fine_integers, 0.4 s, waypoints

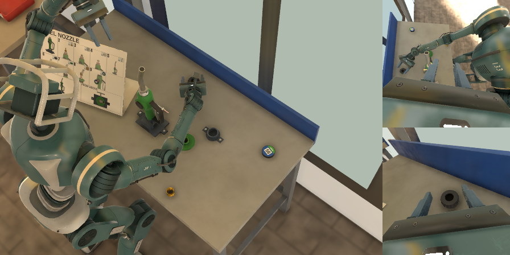R 688 -9 56, 64 64 -43, 71 -70 1, 73. L 373 66 547, -18 -65 -74, -97 25 2, 38. Base. Camera -205 -977 1826, 34 39 -86, 66 -75 -8
68762,-900,5552,-21786,-9150,-13775,7253,37294,6640,54674,15299,-19663,5696,3790,0,0,0

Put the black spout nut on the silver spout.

69910,-283,2058,-21804,-9142,-13746,6816,37296,6640,54676,15299,-19663,5697,3790,-7,-21,-1
